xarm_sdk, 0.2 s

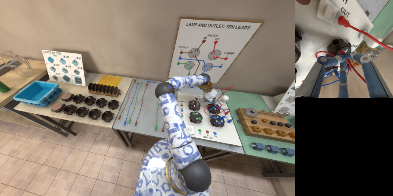R 552 -242 99, -5 -61 -79, 0 -79 61, 2, tips 0 -3 141, 11 4 145, -11 4 145. Base. Head 12 52. Camera 13 167 716, 61 12 -78, 20 -98 0
arm.set_servo_cartesian([551.8, -242.5, 99.0, 142.2, 2.1, -1.5])
arm.set_gripper_position(10)
arm.move_thumb(0.0, -2.7, 141.3)
arm.move_index(11.4, 4.3, 145.2)
arm.move_middle(-11.0, 3.8, 145.4)
base.move(0.0, 0.0, 0.0)
head.move(11.6, 51.6)

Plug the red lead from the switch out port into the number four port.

arm.set_servo_cartesian([552.2, -243.8, 87.5, 142.3, 2.1, -1.5])
arm.set_gripper_position(120)
arm.move_thumb(0.0, 11.3, 131.9)
arm.move_index(-18.7, -10.3, 121.9)
arm.move_middle(19.1, -10.8, 122.1)
base.move(0.0, -0.1, 0.0)
